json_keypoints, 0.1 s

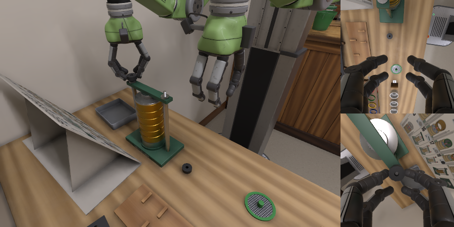R 591 -101 240, 0 -1 -100, 89 -46 0, 25, tips 18 -21 146, 18 20 146, -18 15 145, -18 -15 145. L 542 167 263, 0 0 -100, -99 -11 0, 35, tips 19 25 147, 18 -26 147, -18 -25 146, -18 26 146. Camera 830 355 464, -51 -61 -60, -75 66 -3
{"right": {"points": [590.8, -100.0, 360.0, 570.7, -90.4, 240.0, 610.5, -111.0, 240.0], "thumb": [18.2, -20.8, 146.0], "index": [18.4, 19.9, 146.2], "middle": [-18.4, 14.9, 144.5], "ring": [-18.4, -14.8, 144.5]}, "left": {"points": [542.0, 166.3, 383.3, 514.9, 163.7, 263.2, 569.6, 169.5, 263.4], "thumb": [18.7, 25.5, 146.6], "index": [18.4, -25.6, 146.6], "middle": [-18.4, -24.9, 146.4], "ring": [-18.4, 25.6, 146.2]}}

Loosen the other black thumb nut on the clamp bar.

{"right": {"points": [590.9, -100.0, 360.5, 577.9, -94.1, 240.5, 603.7, -107.2, 240.5], "thumb": [18.3, -8.3, 141.1], "index": [18.4, 1.0, 138.6], "middle": [-18.4, 1.5, 138.8], "ring": [-18.4, -1.5, 138.8]}, "left": {"points": [542.1, 166.4, 383.3, 514.8, 163.8, 263.3, 569.8, 169.6, 263.4], "thumb": [18.7, 25.7, 146.6], "index": [18.4, -25.8, 146.7], "middle": [-18.4, -25.2, 146.5], "ring": [-18.4, 25.8, 146.3]}}
